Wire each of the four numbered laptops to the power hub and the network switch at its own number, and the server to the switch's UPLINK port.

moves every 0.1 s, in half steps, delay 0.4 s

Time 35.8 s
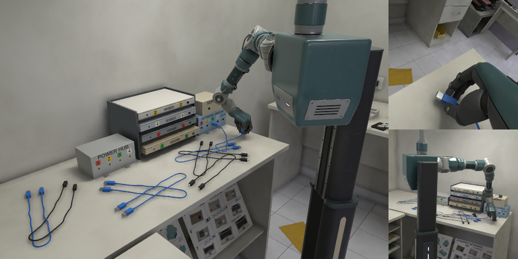C523 R560655610507598517594499466009t515535624i523560625m506559624r490543556l478542550e567540578

Rm500491496
Rt501518493i499491497
Rt502520493i499490497
Rt502521492m499490496
Rt502522492i498490496m499489495
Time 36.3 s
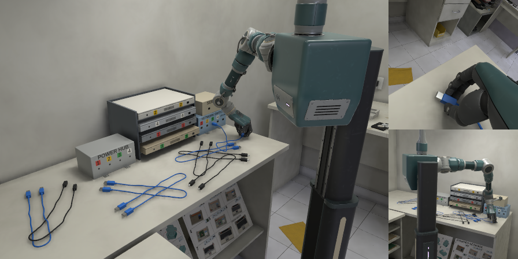C523 R560658610507598518594499465010t515535624i523560625m506560624r490543556l478542550e561541578

Rt502521492
R501496496
hold
hold
hold
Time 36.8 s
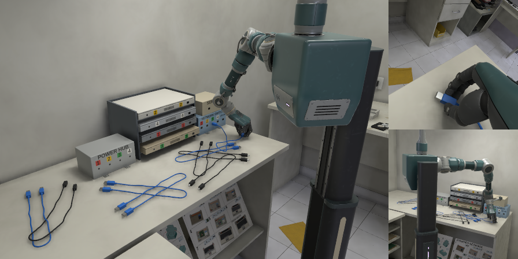C523 R560658610507598518594499465010t515535624i524559625m506560624r490543556l478542550e561542578

R501498498t501511497i499495499m499495498
Rt500499500i500499500m500499500
R501498498i500501500m500501500
Rt500499500i500502500m500502500
Rt500499500i500503500m500503500
Rt500498500i500503500m500503500
Rt500495500i500504500m500504500r500498504l501498502
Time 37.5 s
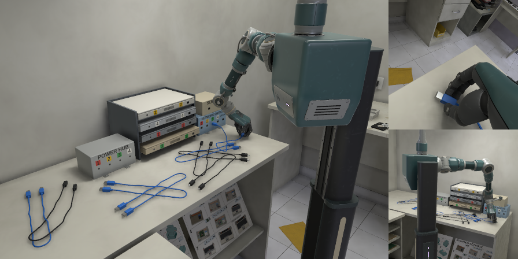C523 R560657610507598518594499465011t515534624i523560625m506560625r490543556l478542550e562541578

Ri500504500r500499503l501498505
Ri500502500r500498507l500499504
R501498498i500501500m500501500r500500504l500499506
Rr500500504
Rr500500502l501500504
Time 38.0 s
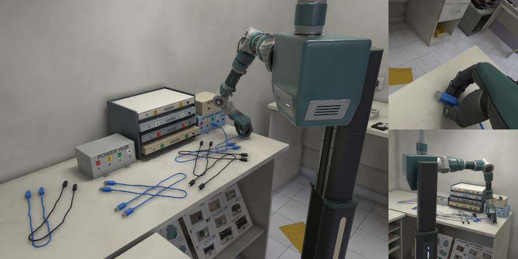C523 R560657610507598518594499465018t515531624i524564625m506564625r490543556l478541551e562541578

R501498496r500500502l501500502
hold
R498486493r500500501
R493464489r500499501
R479442476499496502500
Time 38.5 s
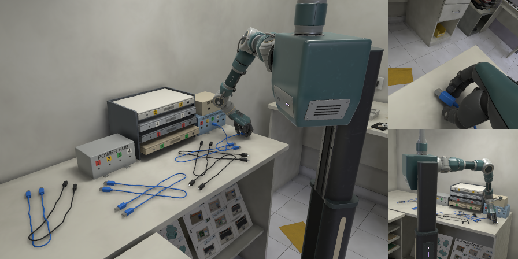C523 R560657610507598518594499465024t515528624i524566625m506566625r490542564l478539559e562541578

R455430458499492502500r500499501
R432434439499490504500e509472497
R413450426499488504500
R403468417499486504500
R398482415498484506500
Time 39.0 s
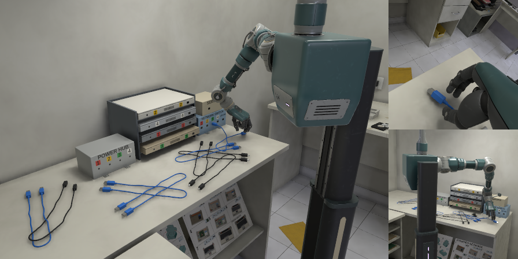C523 R557649607506598518595500467024t515528624i524566625m506566625r490541565l479539559e568538578

R403494417499486504500
R412504424499488504500
R426514437499490504500
R449522456499494502500
R475520475
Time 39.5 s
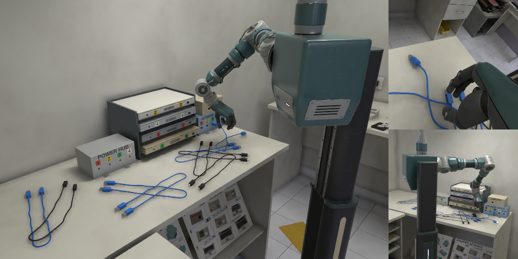C523 R532639587499599517598504480024t515528624i524566625m506566625r490540566l479539559e567536578

R493510489
hold
hold
hold
hold
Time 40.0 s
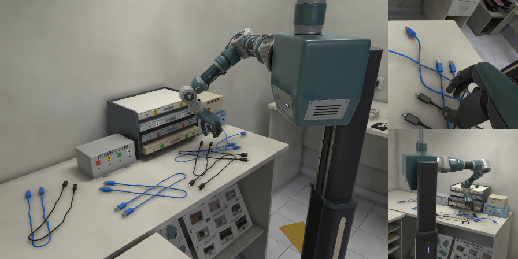C523 R517643575497599517599505486024t515528624i524566625m506566625r490540566l479539559e553543577

hold
hold
R503500499
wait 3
R503512516501502503500
R506528532501504503500
R508538539500504500500
R509542537500504500500
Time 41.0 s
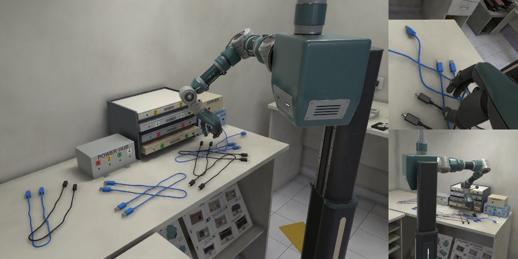C523 R517643575497599516599506485024t515528624i524566625m506566625r490540566l479539559e553543577

R506540525502504501500
R504534512
R503524505
R503518499
hold
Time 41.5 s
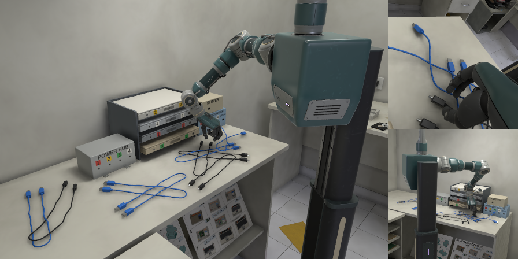C523 R518651583497599517598506483024t515528624i524566625m506566625r490540566l479539559e550545577

R501502498
Rm500501501
hold
Rt500502500i500498500m500499501
R503500497500502500500t500505500i500495500m500496501
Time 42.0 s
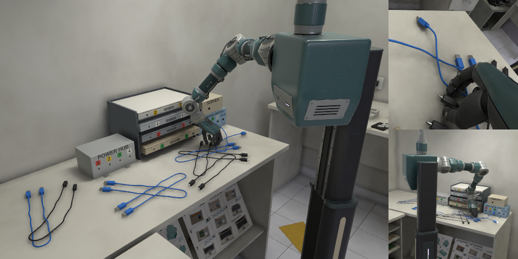C523 R519657585497598517598506482023t515528624i524566625m506566624r490540566l479539559e547548576

hold
Rt500504500i500495500m500495500
Rt500504500i500496500m500496500
R501502496t500502499i500499499m500499499
Rt501509497i499496498m500496498r500500498l500501499
Rt502517494i499492497m499492497r500500497l501500497
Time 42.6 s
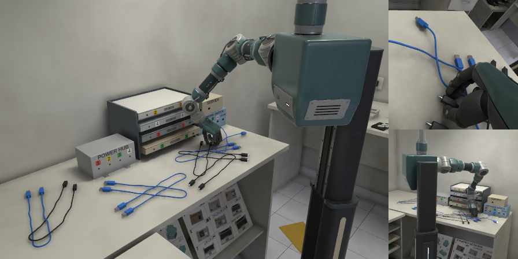C523 R519657585497598517598506481016t515531624i524562625m506563625r490540566l479539559e547548576

Rt502519493i499490497m499491497
Rt501515495i499492498m499493498r500500497l501500497
Rt502517494m500493497r500500497
Ri498492497m500492497l500500498
R501496496t502522491i498489496m500490495r500500497l500500498
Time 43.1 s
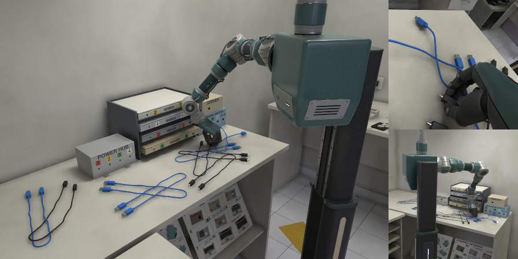C523 R519658585497598517598506481009t515535623i523559624m506559624r490540564l479539558e547548576

R503482486t504532484i497484493m499485492l500501498
R504462470r500501497l500501498
R504444444499496502500t503527488i498486495m498487494l500501498
R503436421499490502500r500501498
R496434406501486503500t503526489i498487495m499488494r500501499l500501499
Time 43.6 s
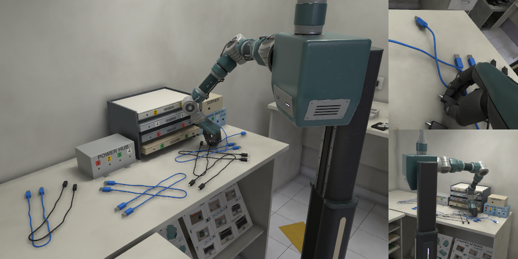C523 R519658584497598517598506481008t515536623i523559625m507558624r490540560l479539554e547548576

R488438399501482503500t504528487i497486494m500486493r500501499l500501499
R479446398501476503500t504530486i497485494
R471452397501474503500t504531485i497484493m498485492r499501499
R460458398501472503500
R450464403501470504500t504529487i496486494m498486493r500501499
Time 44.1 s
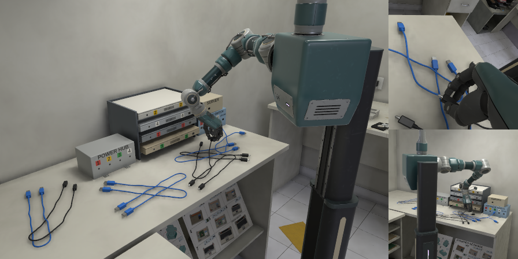C523 R518643568494598517599508487007t515536623i524559625m506558625r490541557l478541552e553543578

R441474406501470504500e420526475
R432482412501470504500t503521491i497489496m500489495e412522468
R424488420500468506500t503519493i499490497m500491496e409524457
R419496426500468506500e415524452
R412506437498470506500t502518493i499489496e419520447
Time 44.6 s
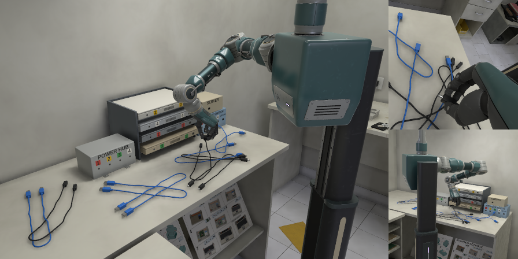C523 R508631541487598516599511512007t515536623i524558625m505558625r490542556l478541551e543547575

R405514445498470506500
R400520454498470506500
R399526462499472504500t503523490i498488495m500488494
R397534474498474506500t504527488i497487494m500487493
R396540482498474506500t504528487i497486494m500486493
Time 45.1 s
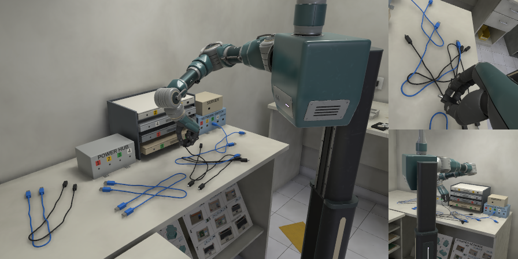C523 R486629520478597511590516540008t515536624i524559625m505559625r490543556l478541551e518554563

R401544492498478506500
R411544500499484504500t505529486i498485494m499485492
R435538506501488504500
R457528509501492504500
R480514508t504528487i497486495
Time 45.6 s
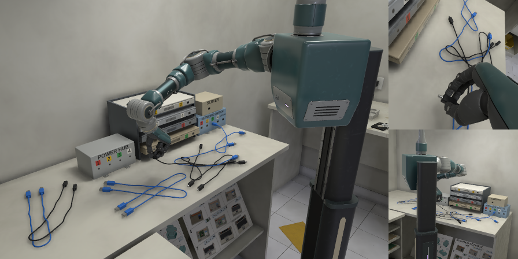C523 R457637511473596503576519562007t515536623i523558625m507559625r490543556l478541551e502559547

Rt504525489i497488495m497487493
R504500499t503518493i498491497m497490495
Rt503517494i498492497m498491496
hold
hold
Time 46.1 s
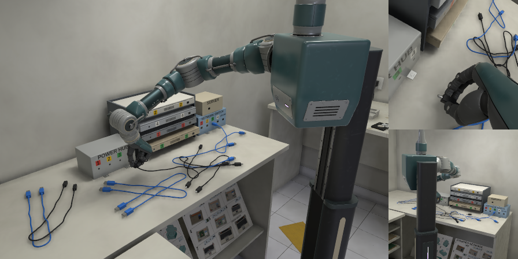C523 R441646513471596500569521569007t515537623i524558625m508559625r490543556l478541551e496563538

hold
R490502509t503519492i499490496
R478506520500498500500
R468510532500496500500t503521491m499490495
R461512540500496500500t503522491i498489496m499489495
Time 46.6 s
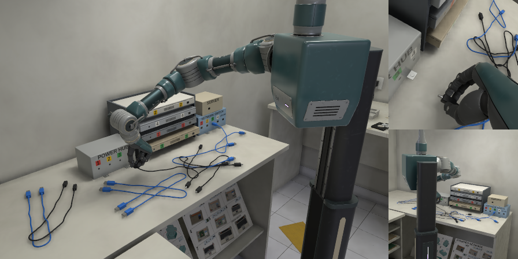C523 R441647513471596500569521569008t515536624i523559625m506559625r490543556l478541551e496563538

R462510538t503523491
R468506532500498500500t503523490i498488496m499488494
R477502524
R486500516
R493498508t503522491i498489496m500489495
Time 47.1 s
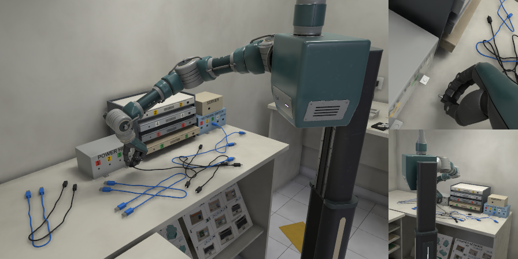C523 R434649519471596499568521570007t515536623i524559625m506559625r490543556l478541551e495564536

R496498505
R497498503t503521492
R497498503t503520492i498490496
R497498503t503519492
Rm499490495
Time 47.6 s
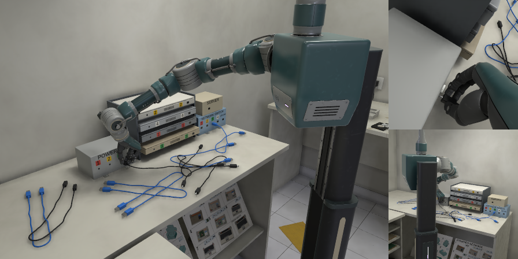C523 R428650526471596499567521571007t515536623i524559625m506559625r490543556l478541551e494565533

R499498504
R497498503t504523491i498489496m498488494
R497498503t505527488i498487495m498486493
Rt506531485i497485494m499484492
hold
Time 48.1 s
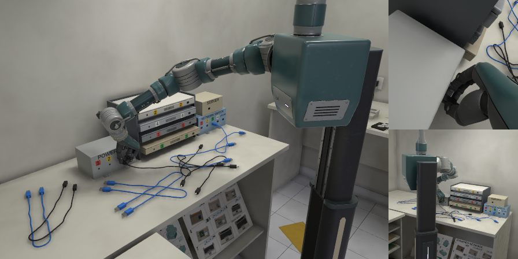C523 R427650527471596499567521571008t515536623i524559625m507559625r490543556l478541551e494565533

hold
R497496501t507535481i497482492m498481490
R495496503t508542473i497477489m497477486
R494496506t509543472i497476488
R493498508501500503500t509544472i498475488m502478487
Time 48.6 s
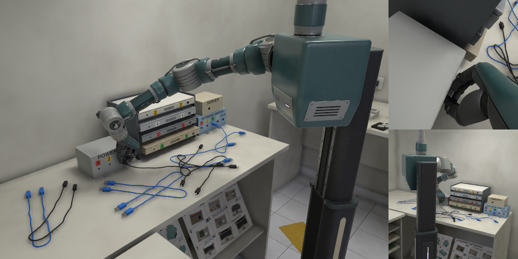C523 R426650527471596499567521571007t515537623i523558625m507559625r490543556l478541551e493565532

R490496509
R489496509
R487496508
R486496510
R485496512
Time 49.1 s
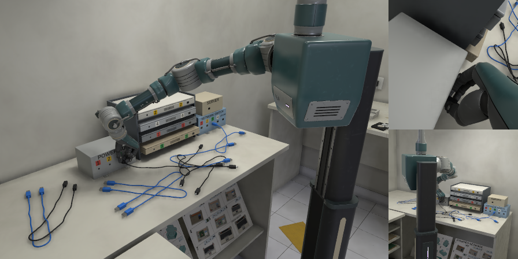C523 R425650528471596499567521571006t515537623i523559625m505558624r490543556l478541551e493565532

hold
hold
hold
R486496510
R492496506
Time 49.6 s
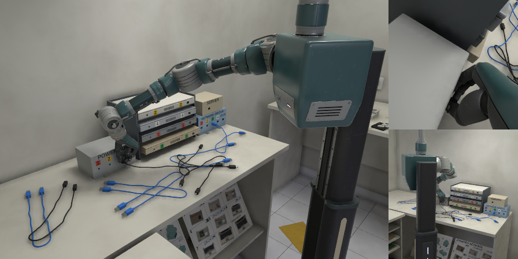C523 R425650528472596499567521571006t515537623i523558625m505558625r490543556l478541551e493565530

R501500496501498503500
R507500492500498500500
hold
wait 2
Rt502525489i497487495m500488494
Rt499500500i499500500m500499500
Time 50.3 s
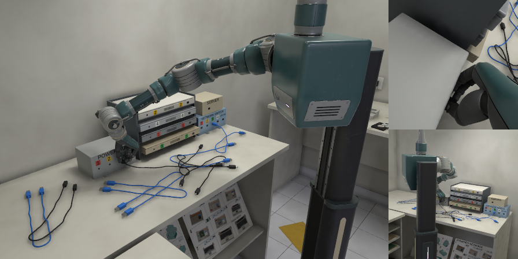C523 R425650528472596499567521571006t516537623i524558625m506558625r490543556l478541551e493565532

Rt500499500i500501500m500501500
Rt500499500i500501500m499501500
Rt500499499i500501499m499502499
R506498494t500498499i500502499m499502499
R523490487t499490500i500508499m500509499r500499504l500500502
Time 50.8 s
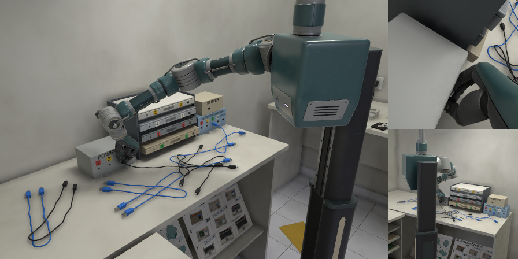C523 R425650528472596499567521571009t516536624i524560625m506559625r490543556l478541551e493565532

R544482483500502500500t499487501i500513500m501513500l500499503
R573474495503506499500i499510501m501509501r500498507l501498506
R595472511503512497500i499504501
R607474527503518497500r500500504l500500503e551474574
R609478539503522497500r500500502l500500502
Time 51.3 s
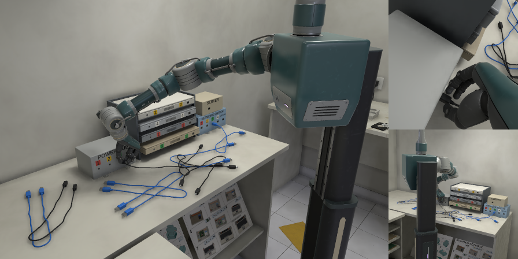C523 R428649525472596498567521571021t516530623i524565625m505566624r490542557l478541552e494564534

R606482548504524495500r500500502l500500502
R602486553504528493500
R601488557504530493500r500500502
R599490558504528493500
R597492562504528493500l501500501
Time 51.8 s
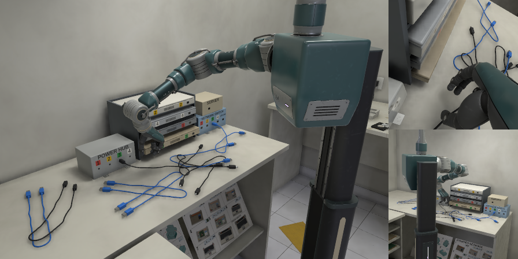C523 R455643532473596505577518561036t515521624i524572626m506572625r490541564l478540558e506558552

R597494564504528495500r500499500
R596496566502528494500
R593498567502526494500
R588504565502522494500
R580508558502516494500
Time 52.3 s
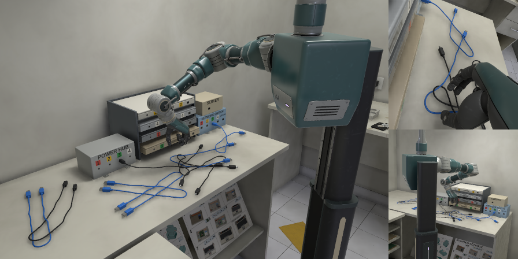C523 R481640548481597515591512540036t515521624i523572626m506572625r490541566l479539559e524554567

R561512546501512496500
R539516530
R521512513
hold
hold
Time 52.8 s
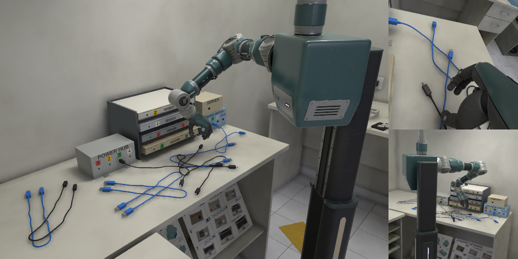C523 R505641566489598519598507521036t515521624i523572626m506572625r490540566l479539560e543548575

R501498498500502500500
hold
hold
R500512513
R495528528503500499500
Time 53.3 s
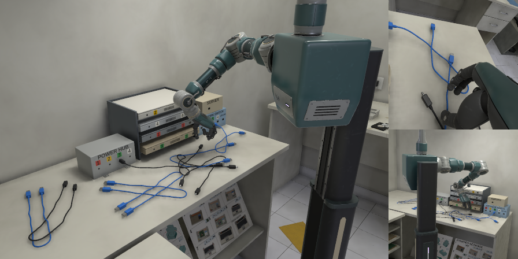C523 R508643569490598519598507519036t515521624i523572626m506572625r490540566l479539560e547546576

R495538534
R494540532
R497538522
R499534510
R501524503
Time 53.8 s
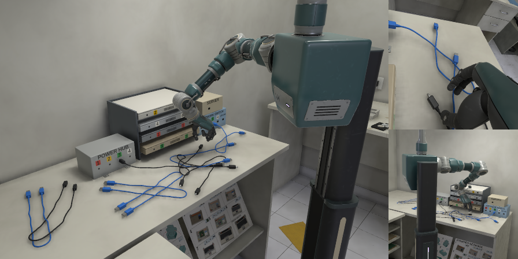C523 R507647573491597520598506518036t515521624i523572626m506572625r490540566l479539560e545548576

R503516499
R503508497
R503502499
hold
hold
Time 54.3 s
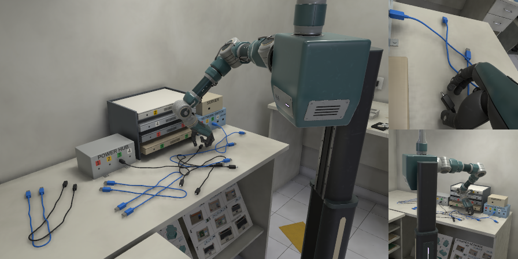C523 R506656577491597520598505518036t515521624i523572626m506572625r490540566l479539560e541552574

R501500498
R501504498499500502500
R501508496e494500498
R501498498500500500500
R499496497
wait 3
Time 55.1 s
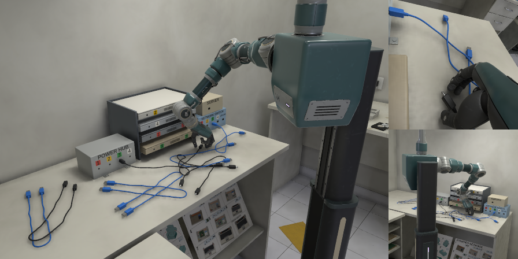C523 R507657578490597520598506518035t515521624i523572626m507571624r490540566l479539560e540552574

hold
R503500497499500502500
hold
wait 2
Rt500505501i500494500m500495501
R502502501t500510500i500488499m500489500
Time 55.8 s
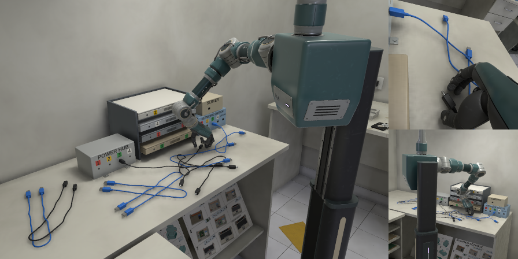C523 R506657577490598520598506518036t515521624i523572626m506572625r490540566l479539560e540552574

Rt500511500i500487500m500488500
Rt500510500i500494500m500495500
Rt500503500i500496500m500496500
Rt500502499i500498499m500499500
Rt501508496i499494497m500495498r500501498l500500498
Rt502516494i498491496m499494497r500500497
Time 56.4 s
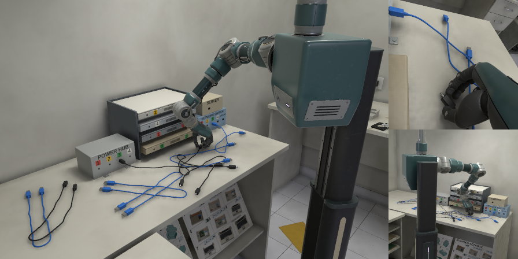C523 R507657578490598520598506518016t515530624i524561626m506561625r490540566l479539560e540552574

R501500498t502516494m499494497l500500497
Rt502512497i499492498r500500497
R503500497t502508498i499494499m500496499r500500497l501500498
Rl501500498
Ri499494498r500500497l500500498
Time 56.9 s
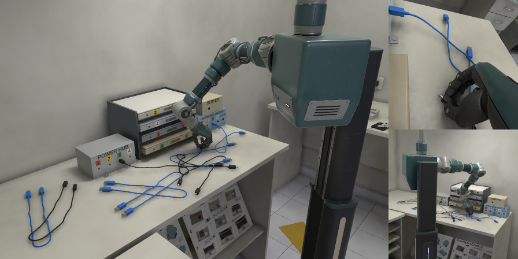C523 R506658578490598520598506518009t515534623i523559624m506558624r490540564l479540558e540552574

Rt501511496i499493497m500496498l500500498
R501496498t502517494i499490496m500493497r500501497l500500498
R500478494t504532485i497483493m499486493l500501498
R496456486500496500500t505532484m499486492r499501498l500501498
R487438468499488502500t505531485i497483493m499485492r499501499
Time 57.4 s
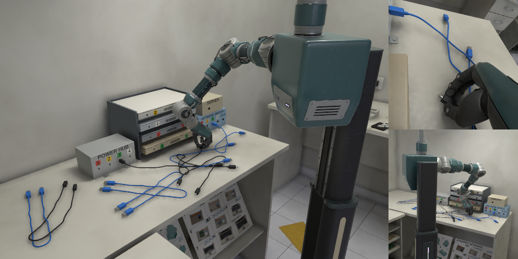C523 R506658578490597520598506518009t515534623i523558625m506557624r491540560l479540555e540552574

R476430446499482504500t505530486r499501499l500501499
R463440427498474506500i497482492l500501499
R457456416497468508500t505532484m496484491r500501499
R452472410497466508500
R450484409496466507500t506531485i494486494r500502499
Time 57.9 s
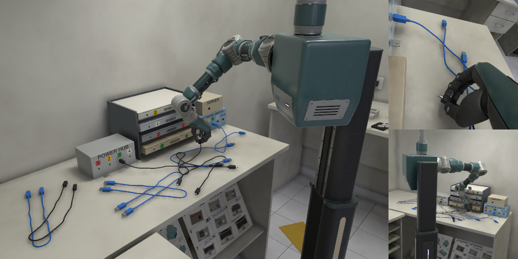C523 R504648573488598519597508524007t515535623i524557625m508557624r490541557l479541552e543549575

R448494411496464507500t505524490i495490496m495486493l500501499
R447502413496466507500t505517494i496493497m495489495
R445512418494470506500t505516494m496490495
R446520429494476504500
R454526455497484503500t505517494i498490497m500491496l500499500
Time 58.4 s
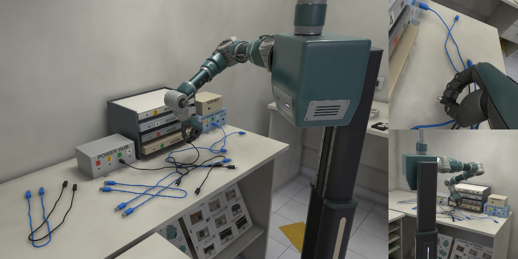C523 R491639550477597510585515551007t514535623i525556624m510557624r490543556l478542551e537550573

R469526479499490504500t504521493i498488496m500490496
R487516494499494502500t504523491i497487495m500490495
R498504499t504523491
Rt504521492i497488495l501500500
hold
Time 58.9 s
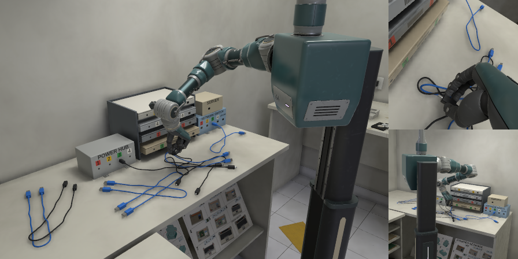C523 R476644532472596501570520568008t516534623i524558625m506556624r490543556l478542551e522557565

R500500500t504520493i499489496m499491496
R490502511500498500500
R477504524500494500500
R466506537499492502500t503519493i497490496m499492495
R459508545501492503500t503518493i497490496
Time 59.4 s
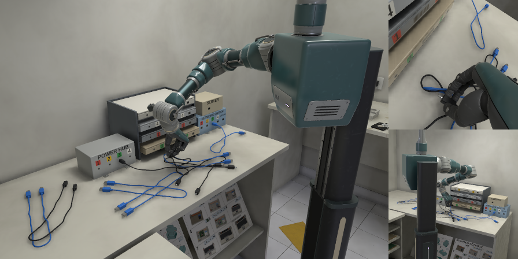C523 R475645532471596500569521570008t516534624i523557625m507556624r490543556l478542551e521558564

R460506544501492503500m499492496
R465504537t502520493i498488496m499491497
R477502526500496500500t502522492
R484500516m499490496
R490498509t502521492
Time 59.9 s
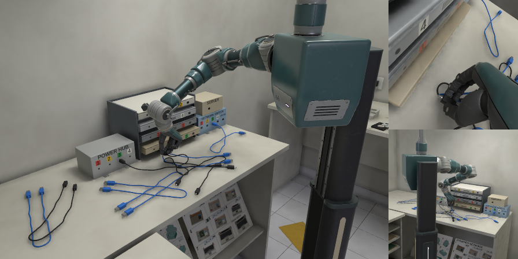C523 R466647541471596498565521573008t516534624i523558625m507556624r490543556l478542551e521558564

R496498507t503519493i498489496m499491496
R497498503t502518494i498490496
R497498503t502517494m499492496
R497498503m500492496
R499498504t503516495i499491497
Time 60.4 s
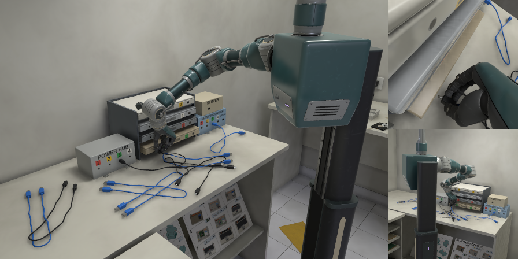C523 R461648547471596497563521575008t514534624i523557626m506557625r490543556l478542551e520558564

R497498501
R497500501t504519494i499491497m499491496
R497500501501500503500t504521492i498490496
Rt505522492i498489496m499490495
Rt505521492i498490496
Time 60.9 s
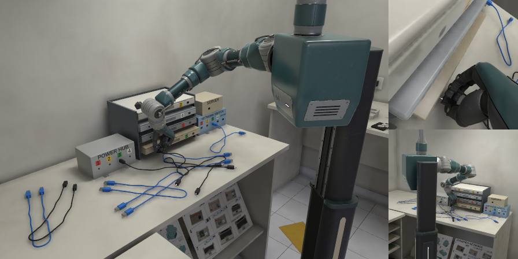C523 R460648548471596497563521575008t513534624i524557625m507557625r490543556l478542551e520558563

R497498501
Rt505520493
hold
R498500499
Rt506520493m499491496
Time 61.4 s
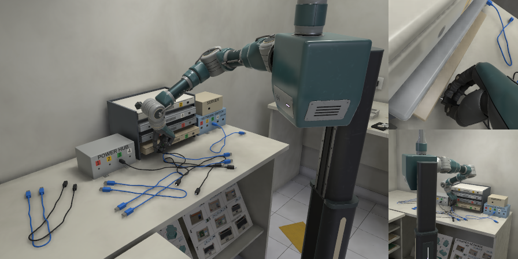C523 R460648549471596498562521575007t513534624i524556625m506557625r490543556l478542551e520558563

R496498501t506519493
R495498503
Rm500491496
R495498503
hold
